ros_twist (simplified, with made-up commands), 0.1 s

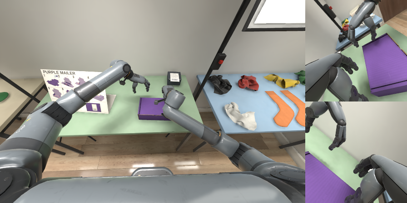R 571 -97 140, 26 -1 -97, 96 2 26, 60, tips 17 8 124, 27 84 125, 6 85 125, -16 86 121. L 627 67 149, 0 0 -100, -25 97 0, 71, tips 17 -4 124, 28 -90 125, 6 -91 124, -17 -93 121. Base. Head -1 52. Camera 126 -2 661, 61 -1 -79, -2 -100 0

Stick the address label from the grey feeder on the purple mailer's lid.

right_twist: {linear: {x: 0.195, y: -0.120, z: 0.024}, angular: {x: 0.01, y: -0.57, z: -0.09}}
right_gripper: {position: 0.054}
right_thumb: {thumb_x: 0.002, thumb_y: -0.048, thumb_z: -0.001}
right_index: {index_x: 0.000, index_y: 0.024, index_z: -0.001}
right_middle: {middle_x: 0.000, middle_y: 0.000, middle_z: 0.000}
right_ring: {ring_x: -0.001, ring_y: 0.018, ring_z: 0.000}
left_twist: {linear: {x: -0.097, y: 0.249, z: 0.051}, angular: {x: 0.00, y: -0.01, z: 0.78}}
left_gripper: {position: 0.057}
left_thumb: {thumb_x: -0.001, thumb_y: -0.130, thumb_z: -0.008}
left_index: {index_x: -0.004, index_y: 0.079, index_z: 0.004}
left_middle: {middle_x: 0.000, middle_y: 0.055, middle_z: -0.002}
left_ring: {ring_x: 0.000, ring_y: 0.000, ring_z: 0.000}
cmd_vel: {linear: {x: 0.000, y: 0.000}, angular: {z: 0.00}}
head: {pan: 0.00, tilt: 0.00}
